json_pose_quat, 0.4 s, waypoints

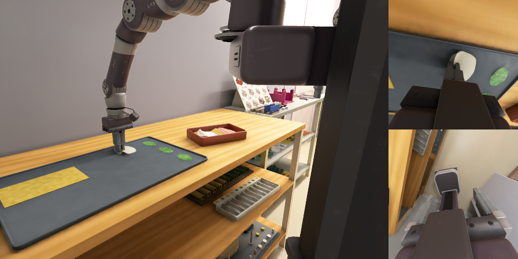R 320 -139 1098, 0 0 -100, 0 -100 0, 94. L 351 581 879, 0 -1 -100, 77 -63 0, 4. Base. Camera -437 267 1195, 96 5 -29, 5 -100 2
{"right": {"position": [0.320, -0.139, 1.098], "rotation": [0.000, 1.000, 0.000, -0.001], "gripper": 0.094}, "left": {"position": [0.351, 0.581, 0.879], "rotation": [0.002, 0.903, 0.429, -0.003], "gripper": 0.004}, "base": [0.000, 0.000, 0.000]}

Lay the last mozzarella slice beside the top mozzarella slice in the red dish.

{"right": {"position": [0.322, -0.138, 1.098]}, "left": {"position": [0.364, 0.557, 0.922], "rotation": [0.005, 0.903, 0.429, -0.004], "gripper": 0.006}}
